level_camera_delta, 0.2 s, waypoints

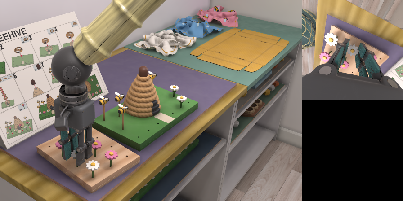R -155 576 753, 0 100 0, -86 0 50, 28. Camera 1414, 2 49 87, 100 -5 0

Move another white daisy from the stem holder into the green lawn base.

R500497500500500500489
